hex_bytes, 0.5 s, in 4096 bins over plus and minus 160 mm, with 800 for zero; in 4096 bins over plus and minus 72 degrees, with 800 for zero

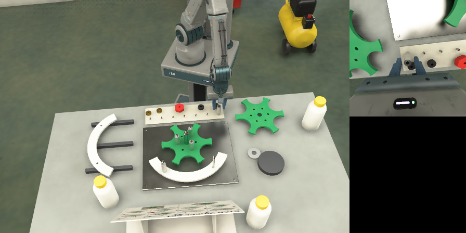R 129 1207 984, 0 100 0, -100 0 -3, 34. Base. Camera 1259, -5 79 61, 100 7 0

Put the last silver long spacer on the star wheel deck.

7FF801877800800800B0A800800800
